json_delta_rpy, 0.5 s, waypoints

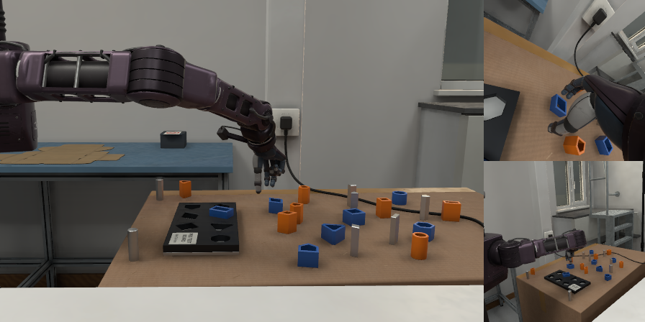R 611 -166 74, 0 0 -100, 75 66 0, 58, tips 12 4 105, 20 74 105, 5 75 105, -8 34 56, -18 33 50. Base. Camera 158 -1057 321, 40 90 -19, 91 -40 1

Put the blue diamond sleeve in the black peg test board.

{"arm": {"position": {"x": 40.9, "y": 10.1, "z": -27.5}, "rotation": {"roll": -0.2, "pitch": -0.2, "yaw": 1.2}, "grip": 0.72, "thumb": {"thumb_x": -0.3, "thumb_y": -0.4, "thumb_z": 0.0}, "index": {"index_x": 0.0, "index_y": 0.8, "index_z": 0.0}, "middle": {"middle_x": 0.1, "middle_y": 0.1, "middle_z": -0.1}, "ring": {"ring_x": 0.0, "ring_y": 0.0, "ring_z": 0.1}, "little": {"little_x": 0.1, "little_y": 0.0, "little_z": 0.0}}, "base": {"forward": -0.1, "left": 0.1, "turn_left": 0.0}}
